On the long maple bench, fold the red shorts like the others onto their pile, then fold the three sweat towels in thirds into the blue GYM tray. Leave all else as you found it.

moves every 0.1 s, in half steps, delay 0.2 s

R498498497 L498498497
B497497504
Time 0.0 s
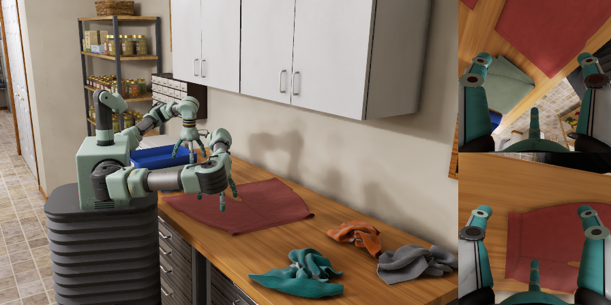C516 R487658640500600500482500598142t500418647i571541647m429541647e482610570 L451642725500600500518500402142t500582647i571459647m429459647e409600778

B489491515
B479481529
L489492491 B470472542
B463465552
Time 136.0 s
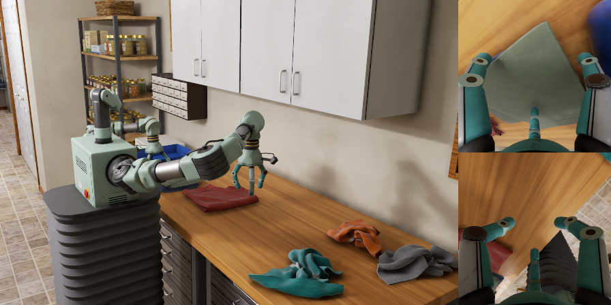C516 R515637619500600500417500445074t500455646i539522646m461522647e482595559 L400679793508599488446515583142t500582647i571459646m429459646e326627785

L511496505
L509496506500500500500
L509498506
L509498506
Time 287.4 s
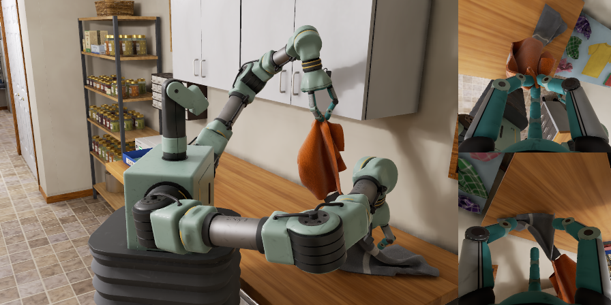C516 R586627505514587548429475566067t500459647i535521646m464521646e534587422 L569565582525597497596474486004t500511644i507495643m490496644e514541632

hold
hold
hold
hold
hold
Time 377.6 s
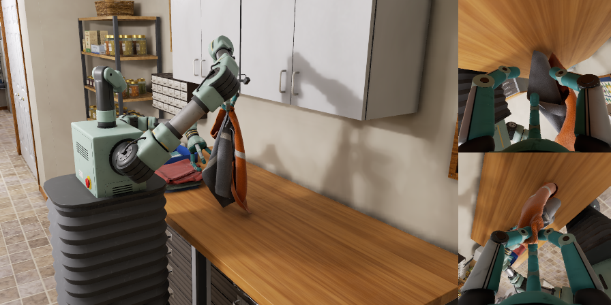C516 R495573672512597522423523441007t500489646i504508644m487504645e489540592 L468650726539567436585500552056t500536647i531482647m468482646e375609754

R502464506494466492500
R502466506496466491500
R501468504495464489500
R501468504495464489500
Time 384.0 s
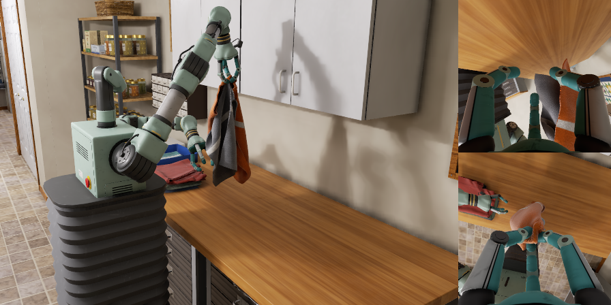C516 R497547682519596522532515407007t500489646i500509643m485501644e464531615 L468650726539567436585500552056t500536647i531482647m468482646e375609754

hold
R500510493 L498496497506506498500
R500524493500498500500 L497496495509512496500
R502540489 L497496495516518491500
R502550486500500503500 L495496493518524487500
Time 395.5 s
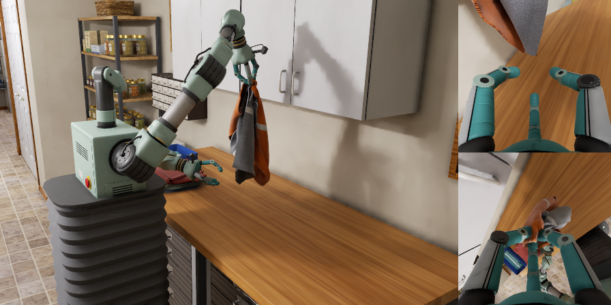C516 R516547671531591529429542444006t500488646i502507643m487503645e478532597 L482656698593524472471500404056t500536647i531482647m469482646e364643744

hold
hold
hold
hold
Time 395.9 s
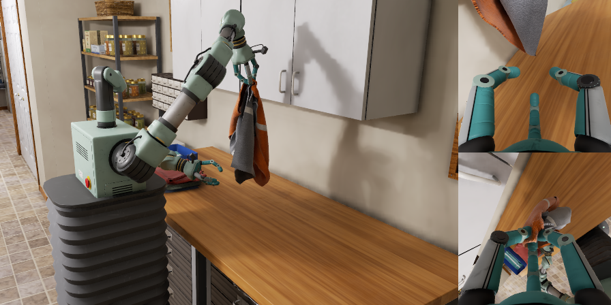C516 R516547671531591529429542444006t500488646i502507643m487503645e478532597 L482656698593524472471500404056t500536647i531482647m469482646e364643744

hold
hold
hold
hold
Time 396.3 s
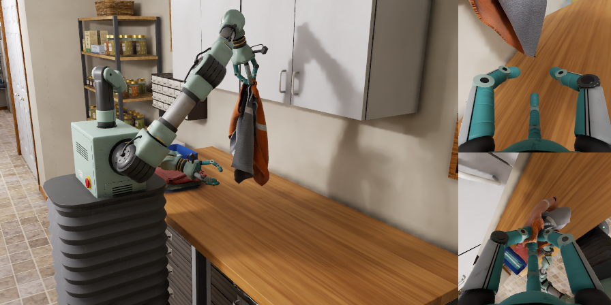C516 R516547671531591529429542444006t500488646i502507643m487503645e478532597 L482656698593524472471500404056t500536647i531482647m469482646e364643744

hold
hold
hold
hold
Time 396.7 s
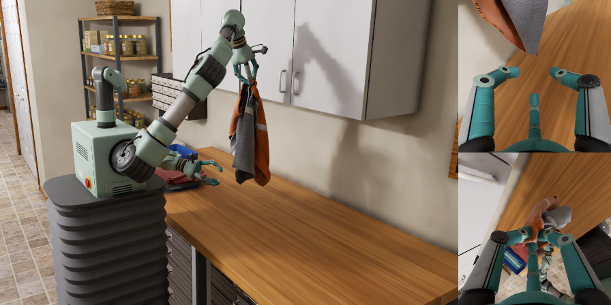C516 R516547671531591529429542444006t500488646i502507643m487503645e478532597 L482656698593524472471500404056t500536647i531482647m469482646e364643744

hold
hold
hold
hold
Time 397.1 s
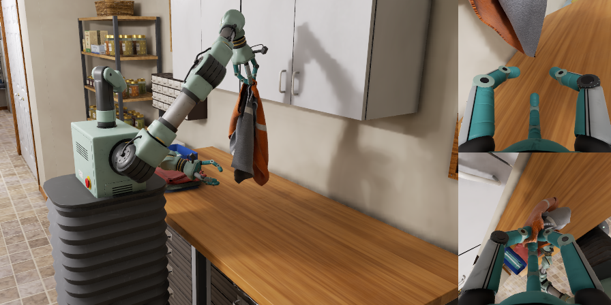C516 R516547671531591529429542444006t500488646i502507643m487503645e478532597 L482656698593524472471500404056t500536647i531482647m469482646e364643744

hold
hold
hold
L508496490t500498500i498501500m501501500
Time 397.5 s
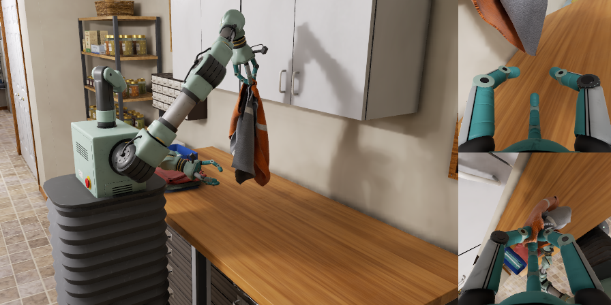C516 R516547671531591529429542444006t500488646i502507643m487503645e478532597 L482656698593524472471500404056t500536647i531482647m469482646e364643744

L519496485i497502499m502502499
L531496478500500497500t500490498i488507497m511507497
R499498496 L541496474t500498500i498501500m502501500e546534478
L547494472500498497500t500491497i489506496m511506497e550542470
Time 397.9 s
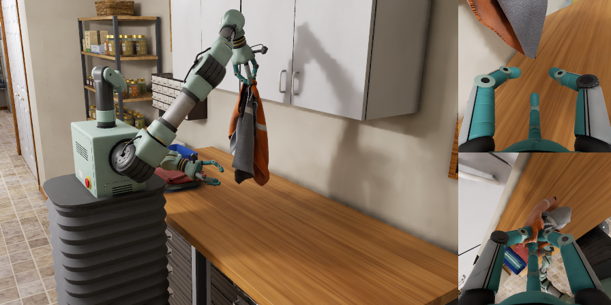C516 R516547671531591529429542444006t500488646i502507643m487503645e478532597 L485656696593524472471500404053t500535647i529483646m470483646e366644744

L548494471499498498500t500503501i504497502m497498502e552540469
L548492474498500497500e552534469
L547494477e550532467
L548494478500500497500e549530466
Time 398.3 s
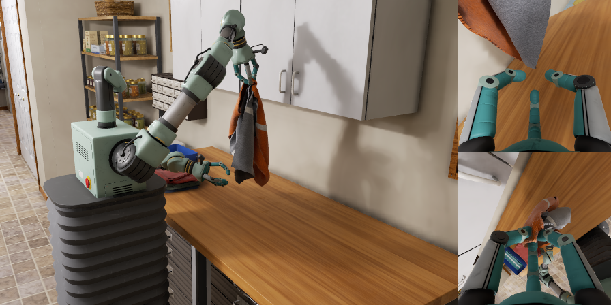C516 R517548671531591529429542444006t500488646i502507643m487503645e478532597 L493656693593523473472500404037t500528645i522487644m477487644e375651739

L550494480e551526465
L551492482e552522466
L549494486e549516468
L538494498
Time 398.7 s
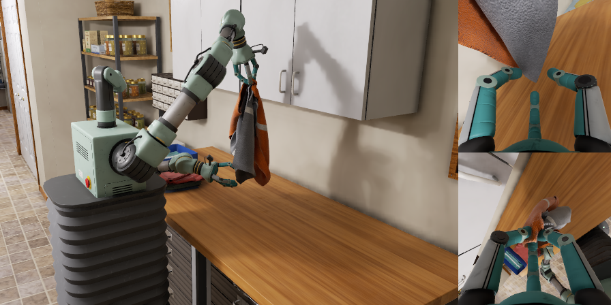C516 R517547671531591529429542444006t500488646i502507643m487503645e478532597 L503655688594521472471500404049t500533647i528484647m472484647e384657733

L525496507
L511496509
hold
hold
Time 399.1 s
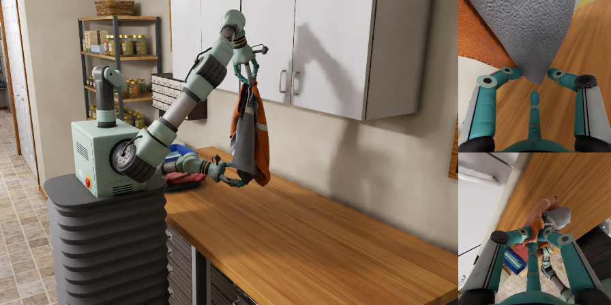C516 R517548670531591529429542444006t500488646i502507643m487503645e478532597 L510654689594521472471500404049t500533647i528484647m472484647e391658729

hold
hold
hold
hold
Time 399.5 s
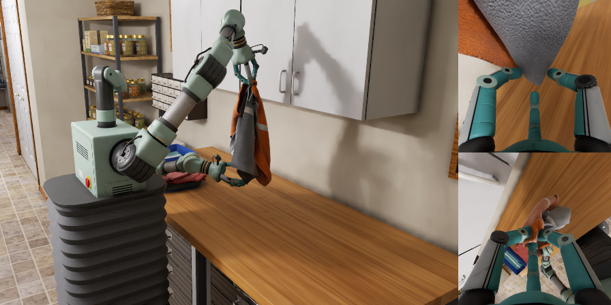C516 R517547671531591529429542444006t500488646i502507643m487503645e478532597 L511654689594521472472500404049t500533647i528484647m472484647e391658729

hold
hold
hold
hold
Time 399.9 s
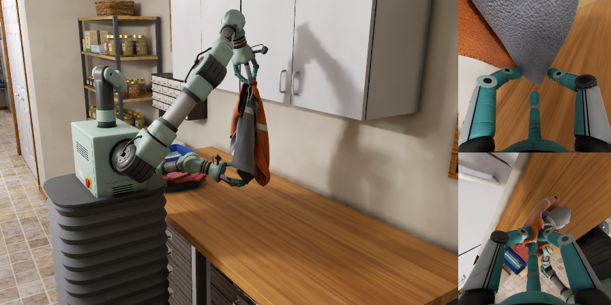C516 R517548671531591529429542444006t500488646i502507643m487503645e478532597 L511654689594521472472500404049t500533647i528484647m472484647e391658729

hold
hold
hold
hold
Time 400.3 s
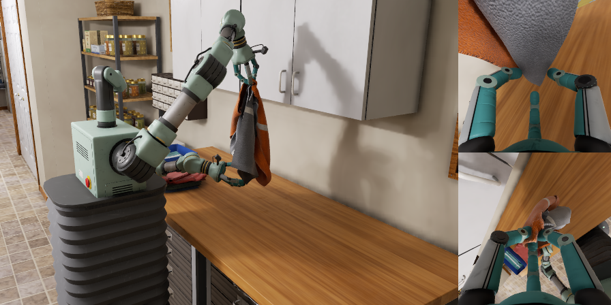C516 R517548671531591529429542444006t500488646i502507643m487503645e478532597 L511654689594521472472500404049t500533647i528484647m472484647e391658729

hold
hold
hold
hold
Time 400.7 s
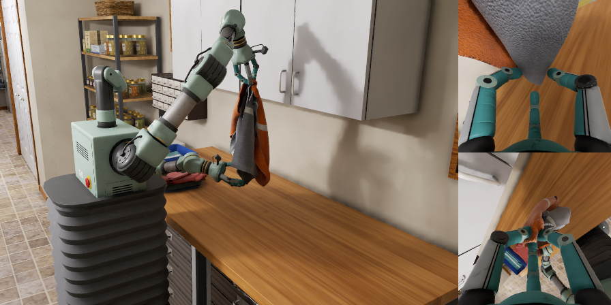C516 R517548671531591529429542444006t500488646i502507643m487503645e478532597 L511654689594521472472500404049t500533647i528484647m472484647e391658729

hold
hold
hold
hold
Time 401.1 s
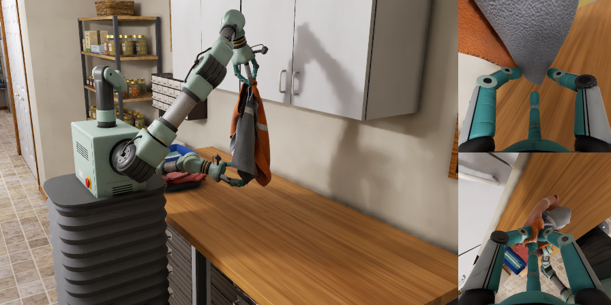C516 R517548671531591529429542444006t500488646i502507643m487503645e478532597 L511654689594521472472500404049t500533647i528484647m472484647e391658729

hold
hold
hold
hold
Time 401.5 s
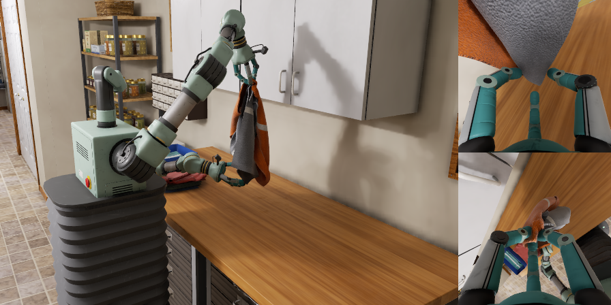C516 R517548671531591529429542444006t500488646i502507643m487503645e478532597 L511654689594521472472500404049t500533647i528484647m472484647e391658729

hold
hold
hold
hold
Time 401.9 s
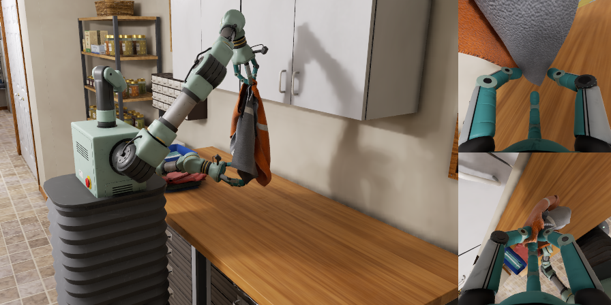C516 R517548671531591529429542444006t500488646i502507643m487503645e478532597 L511654689594521472472500404049t500533647i528484647m472484647e391658729

hold
hold
hold
hold
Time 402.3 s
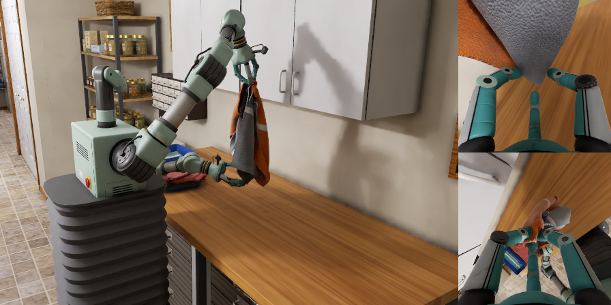C516 R517548671531591529429542444006t500488646i502507643m487503645e478532597 L511654689594521472472500404049t500533647i528484647m472484647e391658729

hold
hold
hold
hold
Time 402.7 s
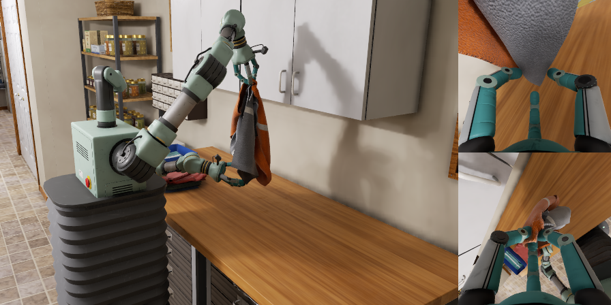C516 R517548671531591529429542444006t500488646i502507643m487503645e478532597 L511654689594521472472500404049t500533647i528484647m472484647e391658729

hold
hold
hold
hold
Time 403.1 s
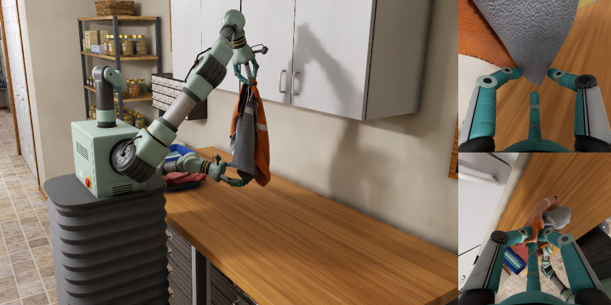C516 R517548671531591529429542444006t500488646i502507643m487503645e478532597 L511654689594521472472500404049t500533647i528484647m472484647e391658729

hold
hold
hold
hold
hold
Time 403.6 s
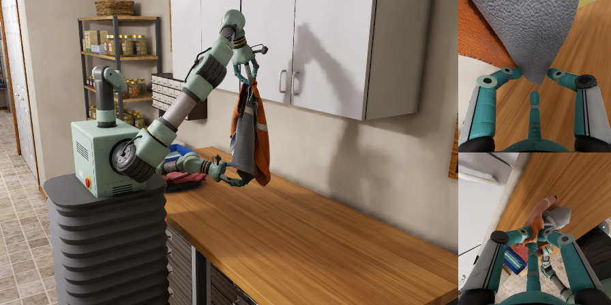C516 R517548671531591529429542444006t500488646i502507643m487503645e478532597 L511654689594521472472500404049t500533647i528484647m472484647e391658729

hold
R495498496500504500500 L498498497499498498500
R492498496500508500500
R487498495500514500500 L498498497498498497500
R482496495502518499500 L498498497499498496500
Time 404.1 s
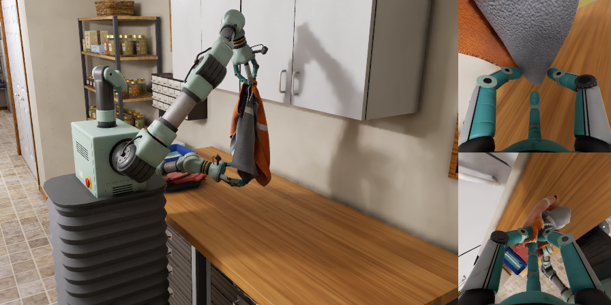C516 R516548670531591528428542445006t500488646i502507643m487503645e478532597 L511654689594520473472500404049t500533647i528484647m472484647e391658729

R481496497502520499500 L499498496499496496500
R481496497500520500500 L499498496499496496500e501524477
R482498495500520500500 L499498496499496496500e502528474
R481498494501520502500 L499500496499496496500e499528474
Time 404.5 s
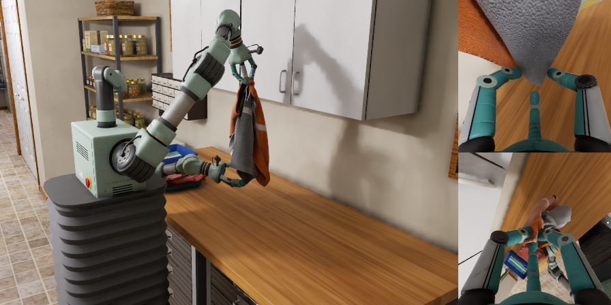C516 R514548670534590526423543452006t500488646i503507643m487503644e477530597 L511655689595518474474500404049t500533647i528484647m472484647e390660727

R481498494501520502500 L499498496498496494500e500524476
R482496495500520500500 L499498496498496494500
R482498495500520500500 L498498497499496496500e499522474
R482498495500522500500 L498498497499496496500e499524471
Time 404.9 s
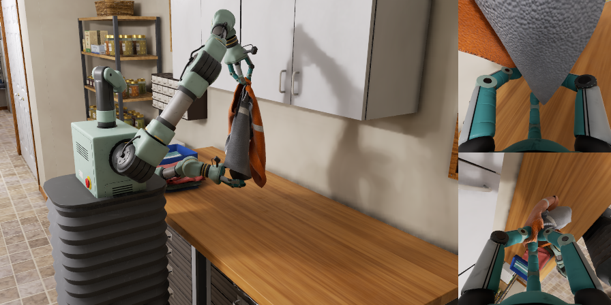C516 R511547670537591521417542464006t500488646i503507643m487503644e474529598 L511654689596515476476500403049t500533647i528484647m472484647e390665722

R482496495500522500500 L499498496499496496500e501524470
R482496495500520500500 L499498496499496496500e501522473
R482498495500520500500 L499498496499496496500
R482498495500520500500 L499498496498496494500
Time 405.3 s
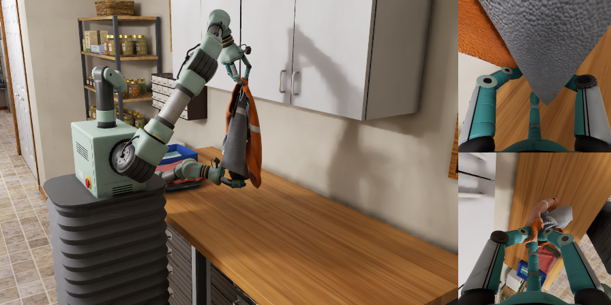C516 R508547669539591515413542476006t500488646i503507644m488504644e472528599 L511655688597512479479500402049t500533647i528484647m472484647e389670717

R485498496502516499500 L499498496499496496500e501518473
R488496496502512499500 Le502516474
L499498498499498498500
hold
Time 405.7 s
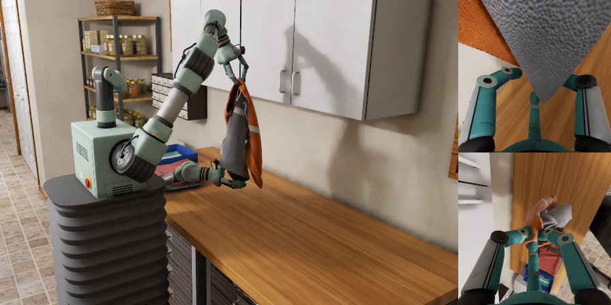C516 R505548669541591511410542486006t500488646i504507644m488504644e469527601 L511655688598509481481500402049t500533647i528484647m472484647e389674713

R498498497 L499498498
hold
hold
L498496497
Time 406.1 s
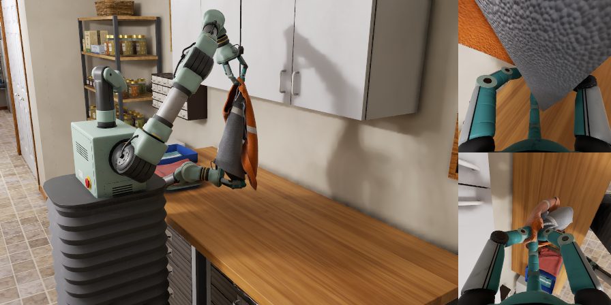C516 R505547669541591510410542488006t500488646i504507644m488504644e468527601 L511655688598508482482499402049t500533647i528484647m472484647e389675710

hold
hold
R496496498
hold
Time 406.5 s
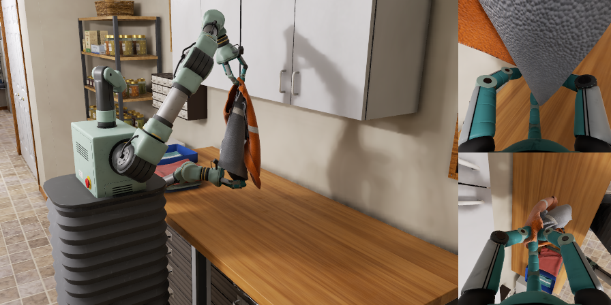C516 R505547669541591510410542488006t500488646i504507644m488504644e468527601 L511655688598508482482500402049t500533647i528484647m472484647e389675710

hold
R498498497
hold
hold
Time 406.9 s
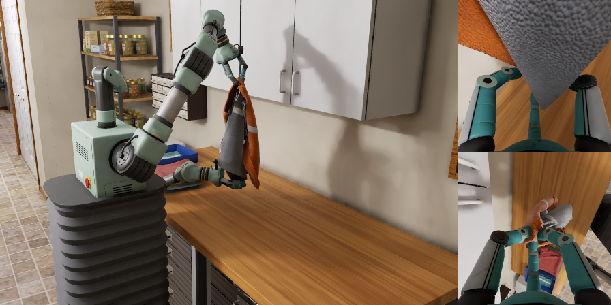C516 R505547669541591510410542488006t500488646i504507644m488504644e468527602 L511655688598508482482500402049t500533647i528484647m472484647e389675710

hold
hold
hold
hold
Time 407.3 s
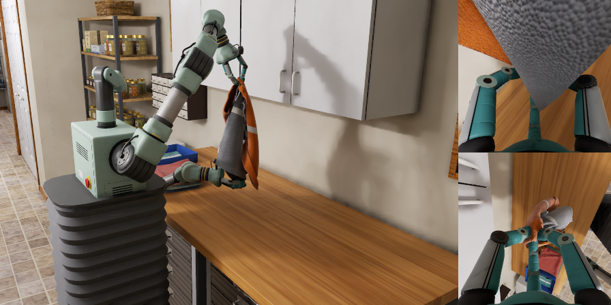C516 R505547669541591510410542488006t500488646i504507644m488504644e468527602 L511655688598508482482500402049t500533647i528484647m472484647e389675710

hold
hold
hold
hold
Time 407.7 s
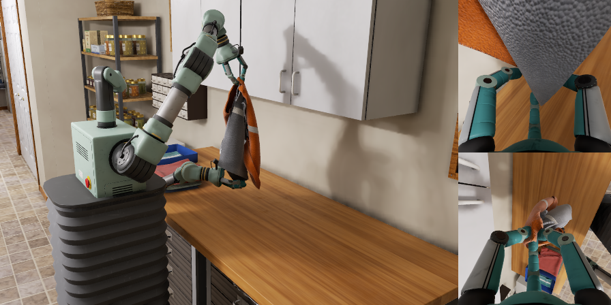C516 R505547669541591510410542488006t500488646i504507644m488504644e468527602 L511655688598508482482500402049t500533647i528484647m472484647e389675710

hold
hold
hold
hold
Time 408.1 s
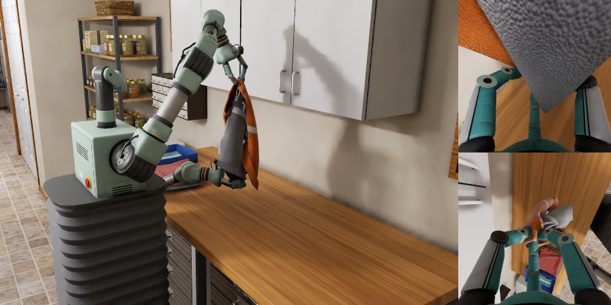C516 R505547669541591510410542488006t500488646i504507644m488504644e468527602 L511655688598508482482500402049t500533647i528484647m472484647e389675710

hold
hold
hold
hold
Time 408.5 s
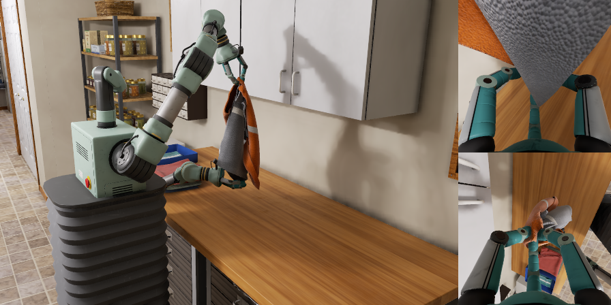C516 R505547669541591510410542488006t500488646i504507644m488504644e468527602 L511655688598508482482500402049t500533647i528484647m472484647e389675710

hold
hold
hold
hold
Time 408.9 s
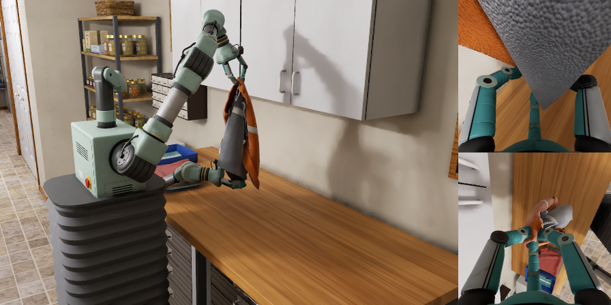C516 R505547669541591510410542488005t500488646i504507644m488504644e468527602 L511655688598508482482500402049t500533647i528484647m472484647e389675710

hold
hold
hold
hold
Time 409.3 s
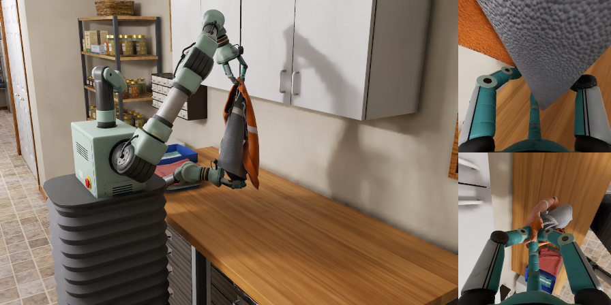C516 R505547669541591510410542488005t500488646i504507644m488504644e468527602 L511655688598508482482500402049t500533647i528484647m472484647e389675710

hold
hold
L494496502
L490494507e495500503
L482490510e490502502
